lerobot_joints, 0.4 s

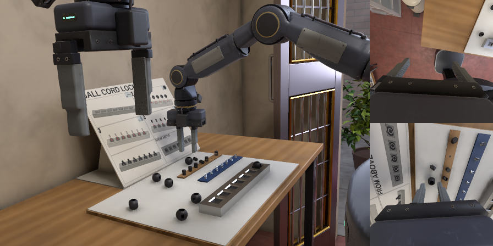R joints -1 65 -24 48 2 66 75, 649 -291 65, 0 0 -100, -99 -10 0, 31. L joints -4 9 -14 92 -18 77 -5, 417 342 297, 0 0 -100, 0 -100 0, 110. Torso joints 507. Camera 151 675 369, 45 -87 -20, -89 -45 -5
{"right_j1.pos": -1.3, "right_j2.pos": 64.8, "right_j3.pos": -24.0, "right_j4.pos": 48.0, "right_j5.pos": 1.8, "right_j6.pos": 66.0, "right_j7.pos": 74.6, "right_grip.pos": 28, "left_j1.pos": -4.5, "left_j2.pos": 8.9, "left_j3.pos": -14.0, "left_j4.pos": 91.9, "left_j5.pos": -18.2, "left_j6.pos": 76.7, "left_j7.pos": -5.5, "left_grip.pos": 100, "t1.pos": 507.4}

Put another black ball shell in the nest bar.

{"right_j1.pos": -1.3, "right_j2.pos": 64.9, "right_j3.pos": -24.2, "right_j4.pos": 48.4, "right_j5.pos": 2.3, "right_j6.pos": 65.4, "right_j7.pos": 76.2, "right_grip.pos": 28, "left_j1.pos": -4.5, "left_j2.pos": 9.0, "left_j3.pos": -14.0, "left_j4.pos": 91.9, "left_j5.pos": -18.1, "left_j6.pos": 76.7, "left_j7.pos": -5.5, "left_grip.pos": 100, "t1.pos": 507.3}
